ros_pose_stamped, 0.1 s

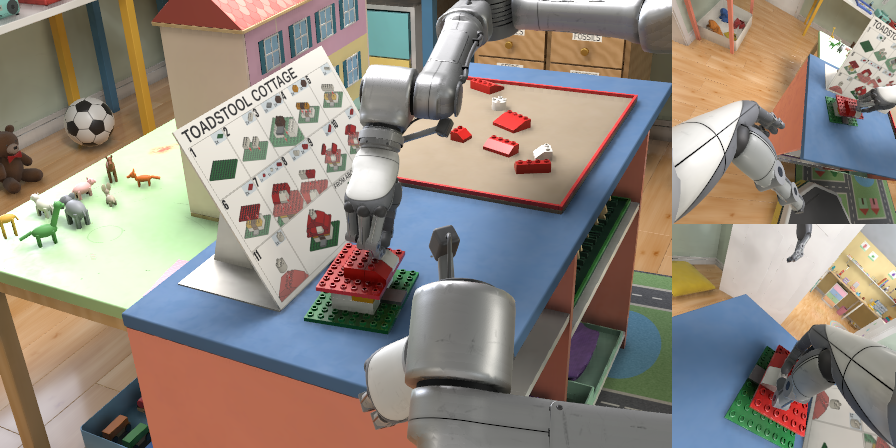R 621 -113 75, 1 0 -100, 42 91 1, 0, tips 18 38 120, 19 61 121, 7 46 79, -11 44 71. L 602 299 177, -53 -63 -57, -83 25 50, 104, tips 9 10 133, 25 -112 135, 6 -113 135, -11 -113 131. Base. Camera 719 975 716, -3 -88 -48, -100 7 -7
right_pose: {position: {x: 0.6209, y: -0.1134, z: 0.0747}, orientation: {x: 0.213, y: 0.977, z: 0.003, w: 0.006}}
right_gripper: {position: 0.0002}
right_thumb: {thumb_x: 0.0177, thumb_y: 0.0375, thumb_z: 0.1203}
right_index: {index_x: 0.0193, index_y: 0.0615, index_z: 0.1211}
right_middle: {middle_x: 0.0068, middle_y: 0.0464, middle_z: 0.0794}
right_ring: {ring_x: -0.0107, ring_y: 0.0436, ring_z: 0.0712}
left_pose: {position: {x: 0.6017, y: 0.2986, z: 0.1768}, orientation: {x: 0.611, y: -0.642, z: 0.049, w: 0.460}}
left_gripper: {position: 0.1037}
left_thumb: {thumb_x: 0.0088, thumb_y: 0.0099, thumb_z: 0.1331}
left_index: {index_x: 0.0249, index_y: -0.1124, index_z: 0.1349}
left_middle: {middle_x: 0.0065, middle_y: -0.1126, middle_z: 0.1353}
left_ring: {ring_x: -0.0114, ring_y: -0.1131, ring_z: 0.1313}
base: {forward: 0.0000, left: 0.0000, turn_left: 0.000}

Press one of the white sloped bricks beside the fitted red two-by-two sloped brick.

right_pose: {position: {x: 0.6209, y: -0.1148, z: 0.0616}, orientation: {x: 0.212, y: 0.977, z: -0.002, w: 0.000}}
right_gripper: {position: 0.0000}
right_thumb: {thumb_x: 0.0177, thumb_y: 0.0401, thumb_z: 0.1208}
right_index: {index_x: 0.0193, index_y: 0.0605, index_z: 0.1216}
right_middle: {middle_x: 0.0068, middle_y: 0.0469, middle_z: 0.0779}
right_ring: {ring_x: -0.0107, ring_y: 0.0436, ring_z: 0.0692}
left_pose: {position: {x: 0.6029, y: 0.2984, z: 0.1762}, orientation: {x: 0.611, y: -0.641, z: 0.048, w: 0.461}}
base: {forward: 0.0001, left: 0.0001, turn_left: 0.000}
